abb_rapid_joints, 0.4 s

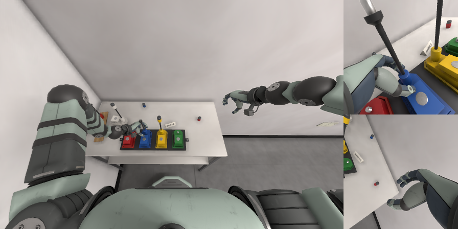R joints 169 48 6 126 24 -7 -53, 450 -271 1131, 0 1 -100, 91 42 0, 43, tips 13 11 104, 20 67 106, 6 67 105, -8 34 55. L joints 102 17 -10 104 -50 22 -29, 455 177 873, -8 -48 -87, -99 16 0, 46, tips 13 -7 105, 20 -66 105, 5 -66 106, -8 -34 55. Torso joints 834. Base. Head 0 56. Camera 125 -1 1555, 56 0 -83, 0 -100 0
T_ROB_R: MoveAbsJ [168.7,48.0,5.7,126.3,23.5,-7.2,-53.3], vmax, fine, tool0;
T_ROB_R: g_MoveTo 43.4;
T_ROB_R: Set_thumb [12.9,11.0,104.3];
T_ROB_R: Set_index [20.0,67.2,105.6];
T_ROB_R: Set_middle [5.6,66.9,105.1];
T_ROB_R: Set_ring [-8.1,33.5,55.5];
T_ROB_L: MoveAbsJ [101.7,17.5,-10.3,104.1,-49.7,21.9,-28.6], vmax, fine, tool0;
T_ROB_L: g_MoveTo 45.9;
T_ROB_L: Set_thumb [13.5,-7.5,104.5];
T_ROB_L: Set_index [20.1,-66.3,105.5];
T_ROB_L: Set_middle [4.9,-65.8,105.5];
T_ROB_L: Set_ring [-8.1,-34.0,55.3];
Set_torso [834.0];
Set_base [0.0,0.0,0.0];
Set_head [-0.1,56.0];

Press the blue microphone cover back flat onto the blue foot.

T_ROB_R: g_MoveTo 43.7;
T_ROB_R: Set_thumb [13.1,10.9,104.2];
T_ROB_R: Set_index [20.1,67.4,105.6];
T_ROB_R: Set_middle [5.5,66.9,105.1];
T_ROB_R: Set_ring [-8.1,33.5,55.6];
T_ROB_L: MoveAbsJ [102.9,18.1,-8.5,109.1,-46.5,30.6,-25.0], vmax, fine, tool0;
T_ROB_L: g_MoveTo 41.3;
T_ROB_L: Set_thumb [12.3,-12.7,104.5];
T_ROB_L: Set_index [20.1,-66.2,105.5];
T_ROB_L: Set_middle [4.9,-66.0,105.6];
T_ROB_L: Set_ring [-8.1,-33.9,55.0];
Set_base [0.2,0.0,0.0];
